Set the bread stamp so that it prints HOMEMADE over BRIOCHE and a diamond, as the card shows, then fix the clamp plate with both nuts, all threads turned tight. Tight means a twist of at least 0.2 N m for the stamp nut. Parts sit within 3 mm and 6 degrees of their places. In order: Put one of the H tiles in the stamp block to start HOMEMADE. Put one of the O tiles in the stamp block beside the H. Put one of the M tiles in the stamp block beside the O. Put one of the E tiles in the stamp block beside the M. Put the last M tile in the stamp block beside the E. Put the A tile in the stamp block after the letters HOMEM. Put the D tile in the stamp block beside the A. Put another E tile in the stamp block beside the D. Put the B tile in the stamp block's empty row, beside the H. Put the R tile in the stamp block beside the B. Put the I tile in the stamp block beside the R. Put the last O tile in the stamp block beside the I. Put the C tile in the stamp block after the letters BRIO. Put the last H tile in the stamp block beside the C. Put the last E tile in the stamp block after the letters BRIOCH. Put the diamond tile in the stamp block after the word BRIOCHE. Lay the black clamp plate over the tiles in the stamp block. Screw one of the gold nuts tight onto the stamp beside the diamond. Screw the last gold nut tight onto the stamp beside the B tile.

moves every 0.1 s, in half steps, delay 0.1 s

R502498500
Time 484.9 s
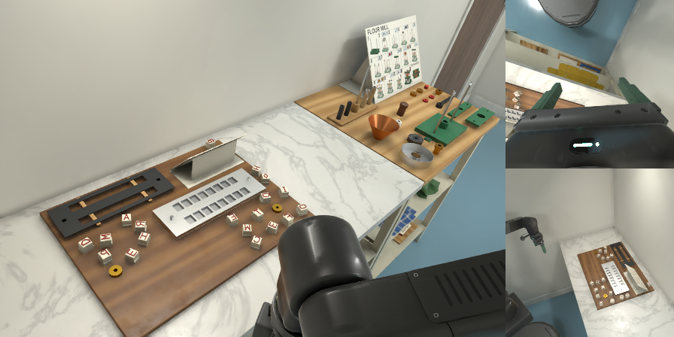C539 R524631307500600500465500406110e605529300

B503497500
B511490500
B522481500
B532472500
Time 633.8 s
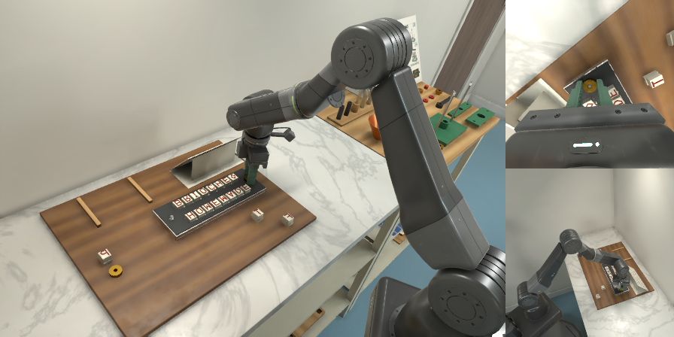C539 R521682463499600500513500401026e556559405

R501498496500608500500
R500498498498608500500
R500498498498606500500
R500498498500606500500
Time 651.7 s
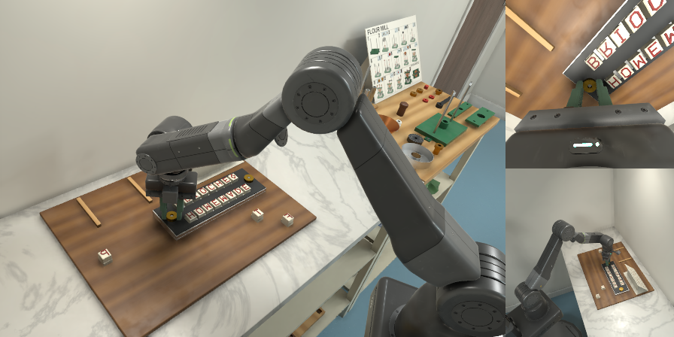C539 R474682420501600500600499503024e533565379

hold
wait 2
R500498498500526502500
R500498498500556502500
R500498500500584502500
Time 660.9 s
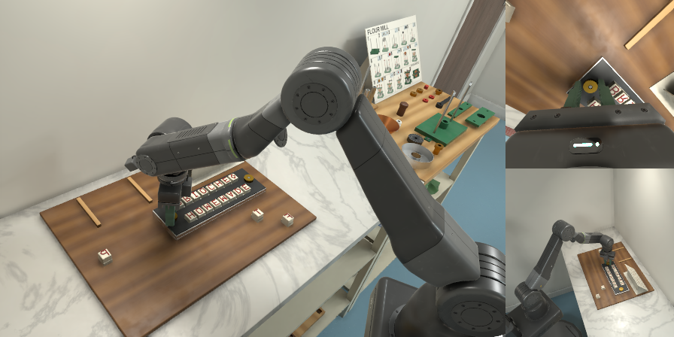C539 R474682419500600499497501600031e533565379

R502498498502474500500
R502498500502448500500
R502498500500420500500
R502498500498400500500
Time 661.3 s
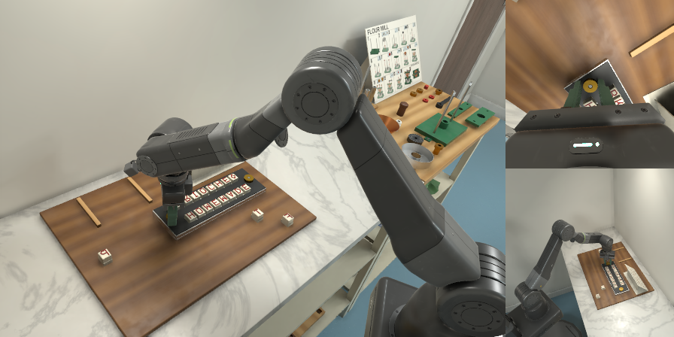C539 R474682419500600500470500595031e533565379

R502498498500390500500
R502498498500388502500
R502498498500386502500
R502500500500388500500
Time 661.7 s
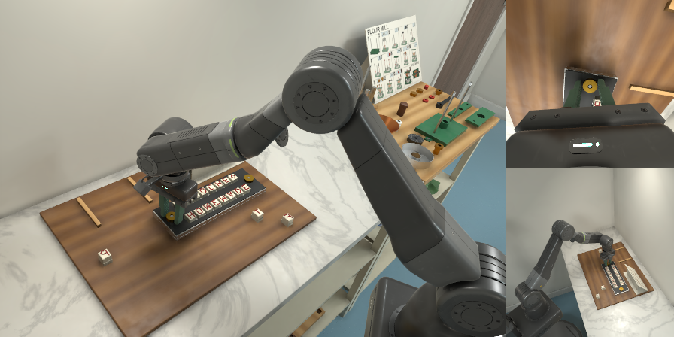C539 R474682419500600500410500544031e533564379

R502498500500388500500
R502498500500388500500
R502498500500388500500
R500500500500388500500
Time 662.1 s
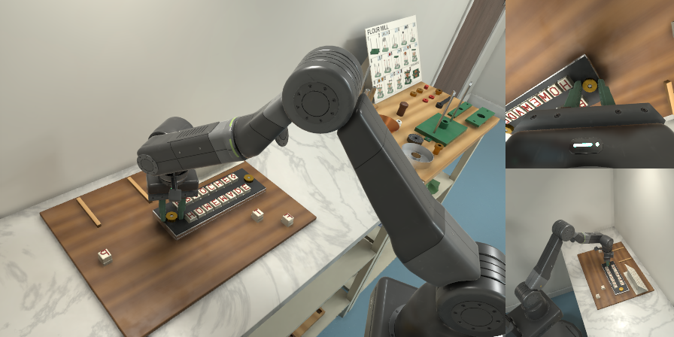C539 R474682420500600500407500462031e533565379

R500498500500386500500
R500498500500386500500
R500498500500388500500
R502500498500388502500
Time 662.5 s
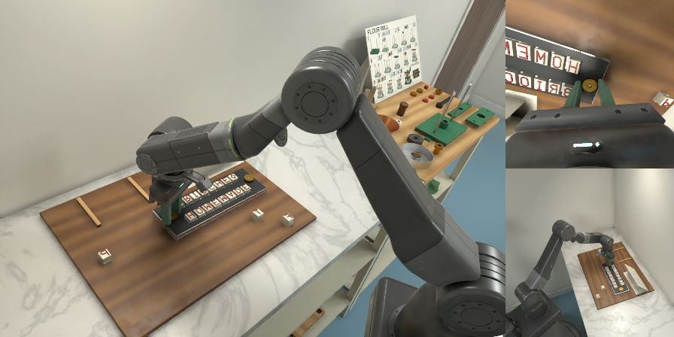C539 R474682420500600500467500406031e533565379

R502498498500388502500
R500498500500388500500
R500498500500388500500
R500500498500388500500
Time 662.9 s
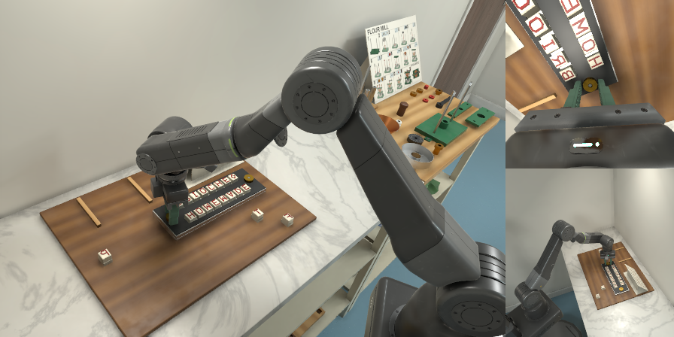C539 R474682420500600499548499412031e533565379

R502498498502388502500
R502498498500388502500
R502498498500386500500
R500500498500386500500
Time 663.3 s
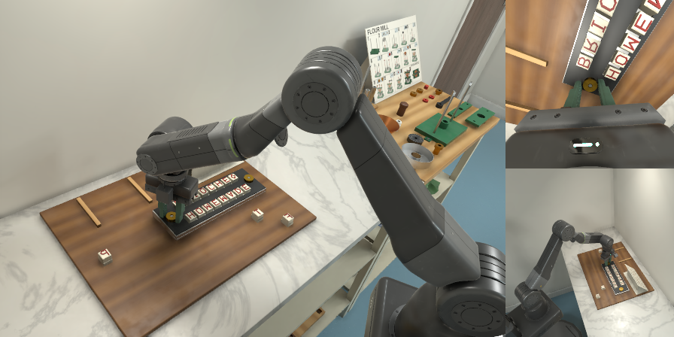C539 R474682420500600499597500477031e533565379

R500498498500388500500
R502498498500392502500
R502498498500410502500
R502498498500432500469
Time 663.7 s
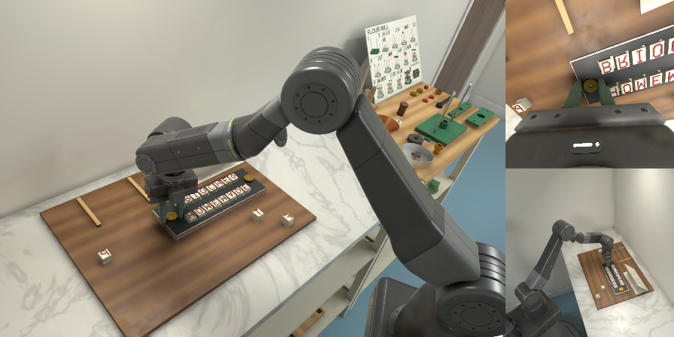C539 R474682419500600499584500555031e533565379

R500498500500462500500
hold
hold
R501498496
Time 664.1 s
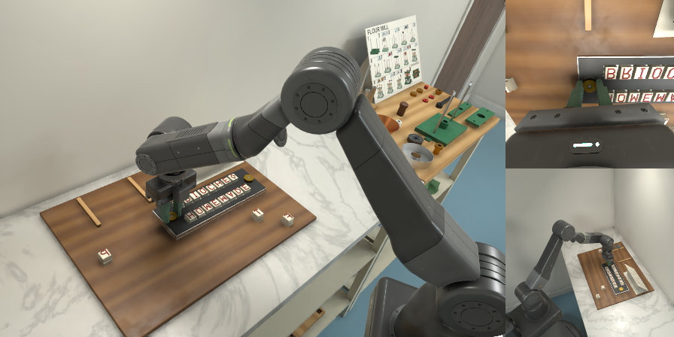C539 R474682420500600500568500573024e533565379

hold
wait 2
R501498496500526502500
R501498496500554500500
R501498496500580500500
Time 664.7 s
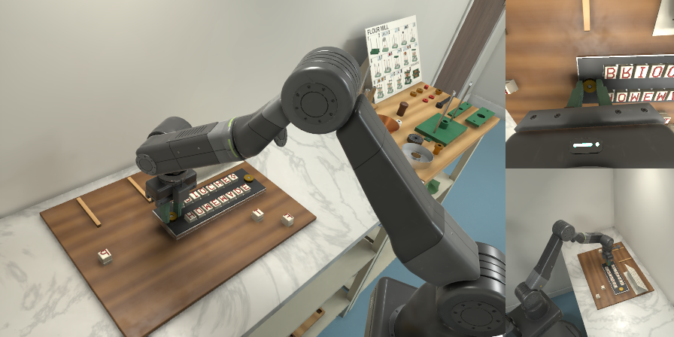C539 R474682420500600500573500568024e533565379

R500498498500598500500
R500498498500606500500
R500498498500608500500
R500498498500610500500
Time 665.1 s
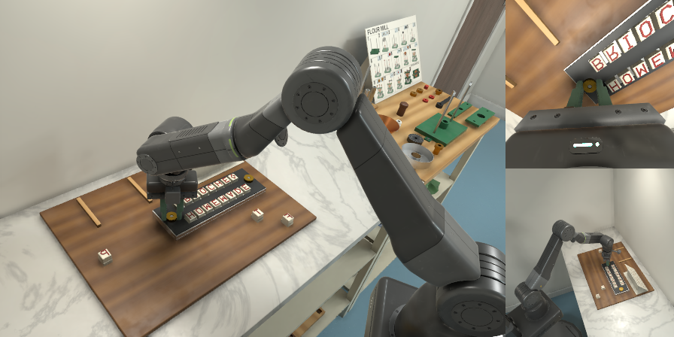C539 R474682420500600500600500508024e533565379

R500498498500610500500
R498498498500608500500
R498498498500608500500
R498498498500608500500
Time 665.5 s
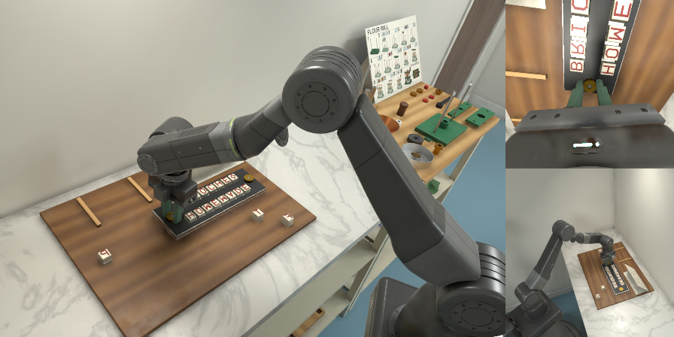C539 R474682420500600500575500434024e533565379

R498498498500610500500
R498498498500610500500
R498500498500608500500
R500500498500608500500
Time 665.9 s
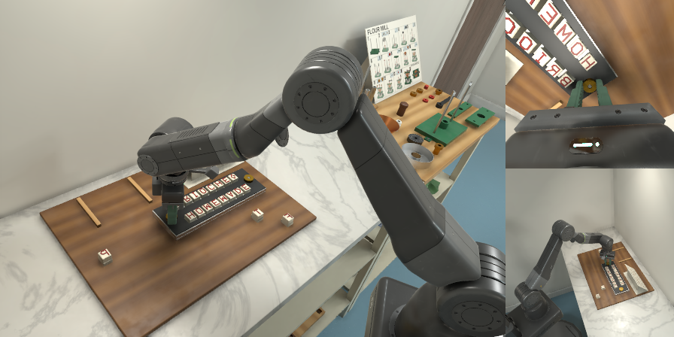C539 R474682420500600500505500400024e533565379

R500500500500608500500
R500500500500610500500
R500500500500606500500
R500500500500588500500
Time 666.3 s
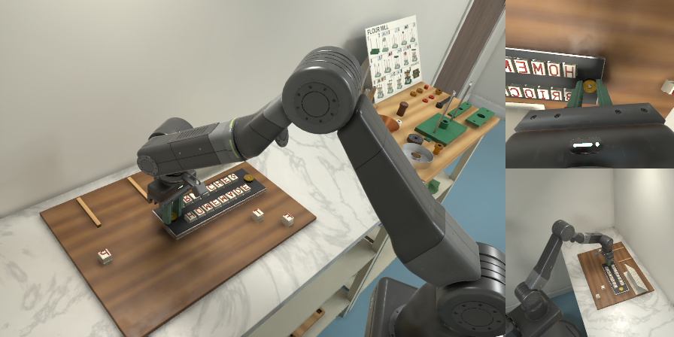C539 R474682419500600500432500426024e533565379

R500498500500568500500
R500498500500552500500
R500498500500542500500
R500498500500538500500
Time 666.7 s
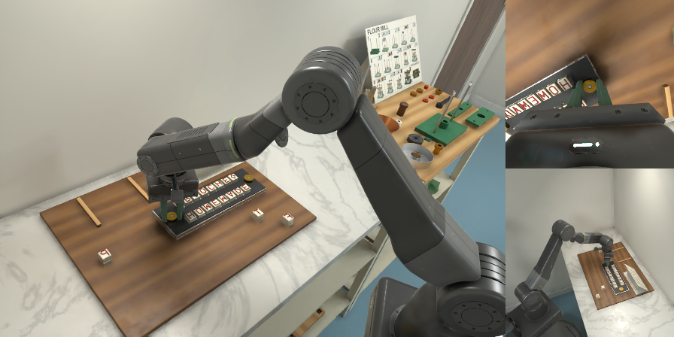C539 R474682419500600500404500471024e533565379

R502498500500538500500
R502498500500540500500
R502498500500540500500
R502498500500538500500
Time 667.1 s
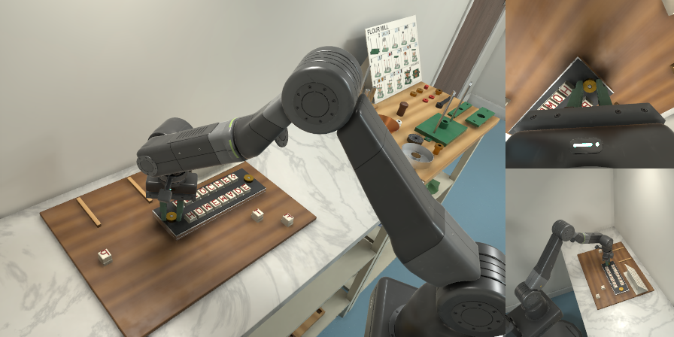C539 R474682419500600500400500498024e533565379

R502498500500538500500
R502498498500538500500
R502498498500538500500
R502498498500540500500
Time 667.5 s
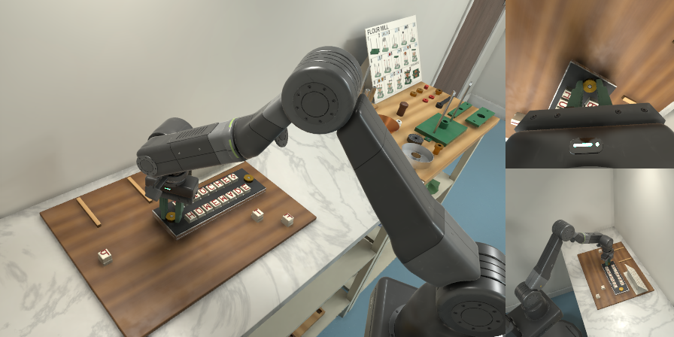C539 R474682419500600500403500525024e533565379

R502498498500538500500
R502498500500524500500
hold
hold
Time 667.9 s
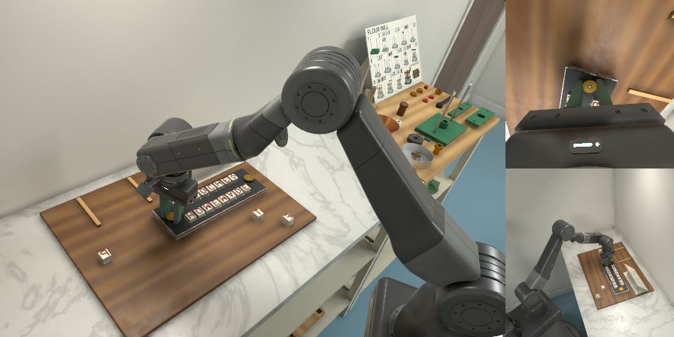C539 R474682419500600500411500546025e533565379

R502498498500504500510
R502498498500504500506
hold
hold
R502498500
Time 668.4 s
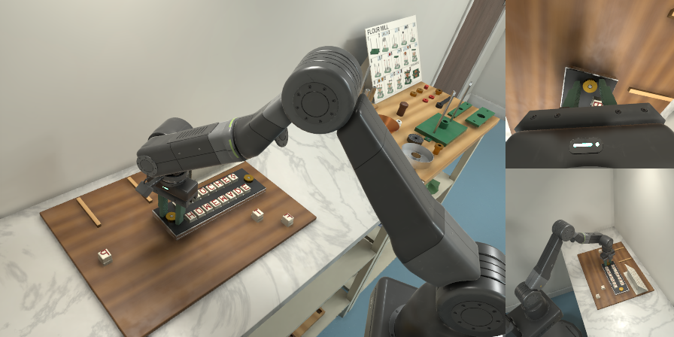C539 R474682419500600500412500547033e533565379

R502490500
R506476499
R520444502
R538412505500500500540
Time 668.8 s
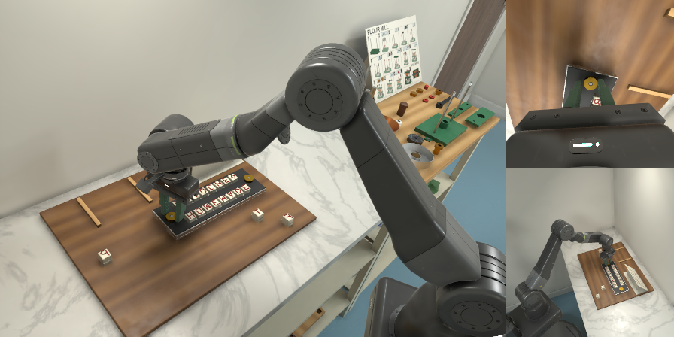C539 R475679419500600500412500548031e534563379

R560390507500500500540
R574384507500500500540
R574388505500500500540
R568400506500500498532
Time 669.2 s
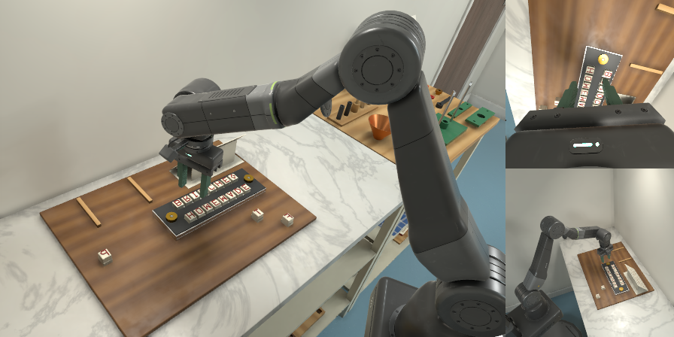C539 R488656421499600500412499548058e549549376

R548432505
R526464501
R508486499
hold
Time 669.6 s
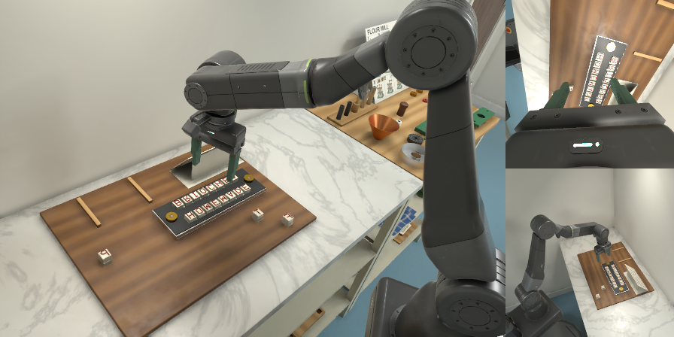C539 R496643422500600500412500548080e561540373

hold
hold
hold
hold
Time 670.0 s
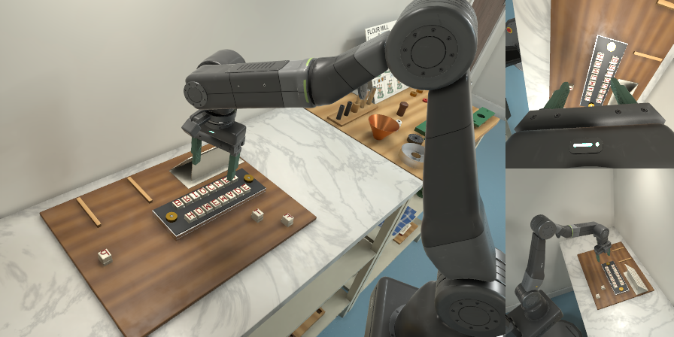C539 R496643422500600500412500548080e561540373

hold
hold
R502498500
hold
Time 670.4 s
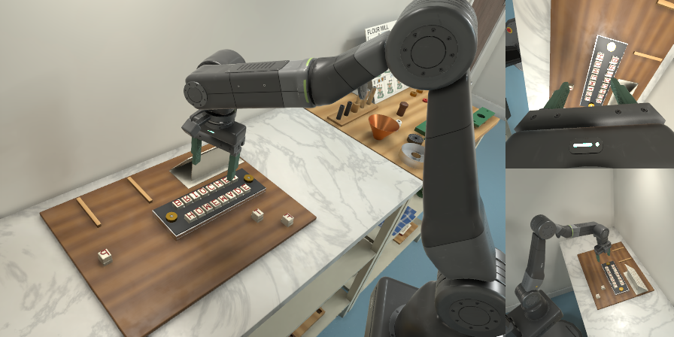C539 R496643422500600500412500548080e561540373

hold
hold
hold
hold
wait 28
done
